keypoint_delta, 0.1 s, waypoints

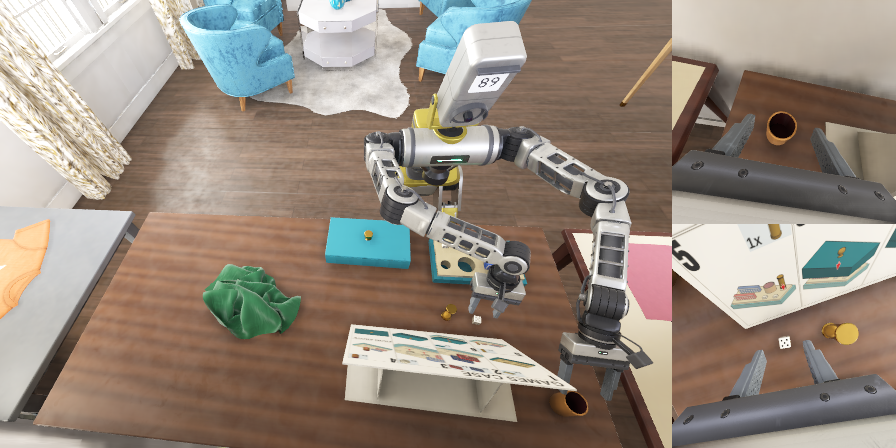R 357 822 272, -6 97 -25, -97 0 22, 52. L 510 787 77, -10 70 -70, -99 0 14, 78. Base. Camera 1674, -5 82 57, 100 6 0

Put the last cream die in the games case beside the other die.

R500520496499501501499501500 L500499500500501500500501501 B500500500
